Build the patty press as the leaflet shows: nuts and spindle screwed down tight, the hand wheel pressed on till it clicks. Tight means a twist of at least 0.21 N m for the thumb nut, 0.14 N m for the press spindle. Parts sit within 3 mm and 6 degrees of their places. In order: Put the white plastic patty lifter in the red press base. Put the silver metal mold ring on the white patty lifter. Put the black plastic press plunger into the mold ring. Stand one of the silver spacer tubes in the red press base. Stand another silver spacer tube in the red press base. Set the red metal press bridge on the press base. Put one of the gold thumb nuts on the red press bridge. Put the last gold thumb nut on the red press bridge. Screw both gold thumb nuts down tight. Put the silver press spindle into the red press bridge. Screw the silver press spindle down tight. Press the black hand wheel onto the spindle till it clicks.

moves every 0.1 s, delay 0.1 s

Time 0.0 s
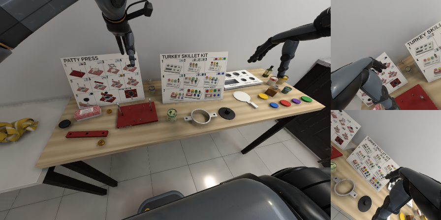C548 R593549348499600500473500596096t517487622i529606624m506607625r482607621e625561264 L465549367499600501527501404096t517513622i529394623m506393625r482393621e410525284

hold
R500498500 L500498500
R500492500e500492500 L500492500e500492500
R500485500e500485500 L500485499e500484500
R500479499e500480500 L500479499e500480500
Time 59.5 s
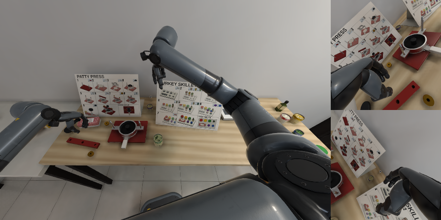C548 R496586376507597475471526592060t517508624i527585625m506585624r487540566e570571322 L385631332496598482468481407023t517473623i525433624m506433624r487460566e380582230

R553488529492513498500e518474500
R555490530492514499500e512479500
R555493530493514499500
R555499530493514500500
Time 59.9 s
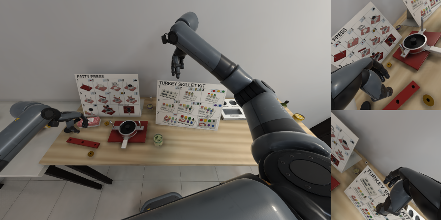C548 R519580389503592462492538592060t517508624i527585625m506585624r487540566e576562323 L385631332496598482468481407023t517473623i525433624m506433624r487460566e380582230

R552504528493514500500
R539511521495510499500
R525515513497506499500
R511511506
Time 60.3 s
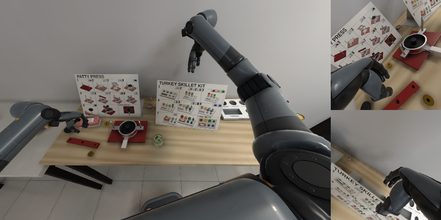C548 R540582400494588453509548587060t517508624i527585625m506585624r487540566e576557323 L385631332496598482468481407023t517473623i525433624m506433624r487460566e380582230

hold
hold
hold
R500509495
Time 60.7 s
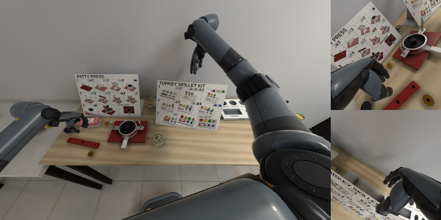C548 R543584402494587452511548587060t517508624i527585625m506585624r487540566e576558323 L385631332496598482468481407023t517473623i525433624m506433624r487460566e380582230

R499518491
R499520489
R499519489
R498519489
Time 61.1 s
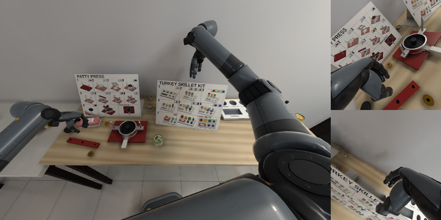C548 R543590398494588452511548587060t517508624i527585625m506585624r487540566e580562321 L385631332496598482468481407023t517473623i525433624m506433624r487460566e380582230

R498520489
R498520489e511510492
R499519490e510507493
R500511494
